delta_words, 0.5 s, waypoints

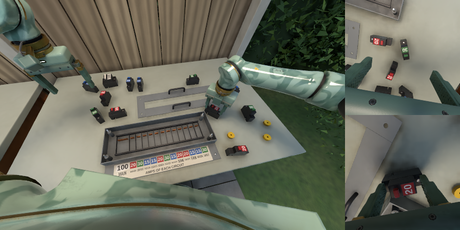R 200 443 332, 0 100 0, 83 0 -56, 64. L -349 280 305, 0 100 -1, -96 -1 -26, 110. Base. Head 9 56. Camera 492, 0 83 55, 100 0 0

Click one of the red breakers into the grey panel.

R up 22 near 1 tipaway 0 close 33 L right 0 B500500500 E499500
